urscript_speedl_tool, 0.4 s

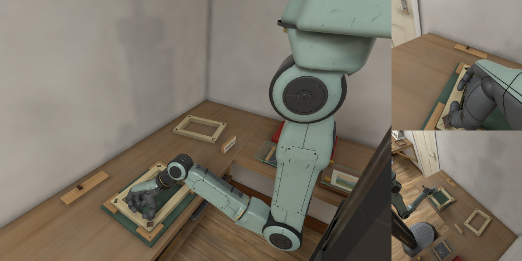R -197 669 475, -17 93 -34, -84 4 53, 16, tips 22 31 129, 23 81 131, 8 52 90, -13 48 79. Base. Camera 720, 0 54 84, 100 -1 0

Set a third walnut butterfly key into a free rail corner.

speedl(in_tool([-0.012, -0.051, 0.005, 0.41, 0.27, -1.01]), a=5)
rq_move(218)
set_thumb([0.000, 0.000, 0.000])
set_index([0.000, 0.000, 0.000])
set_middle([0.000, 0.000, 0.000])
set_ring([0.000, 0.000, 0.000])
set_base([0.000, 0.000, 0.000])
